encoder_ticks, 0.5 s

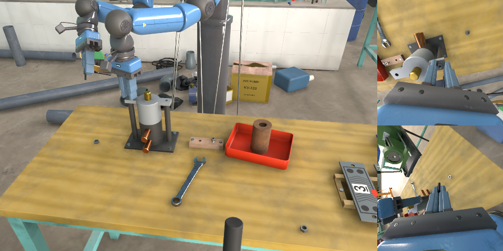R joints 3 9 105 22 -79 -160, 609 -162 225, 58 34 -74, -18 -84 -52, 5. L joints -21 41 58 0 -99 -168, 628 9 184, 0 0 -100, -14 -99 0, 20. Torso joints 831. Base. Camera 1307 555 662, -73 -36 -58, -43 90 -2
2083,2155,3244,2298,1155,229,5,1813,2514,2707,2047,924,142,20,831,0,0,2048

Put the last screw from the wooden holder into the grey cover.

2082,2156,3243,2297,1155,230,0,1837,2518,2760,2047,866,424,20,831,0,0,2048
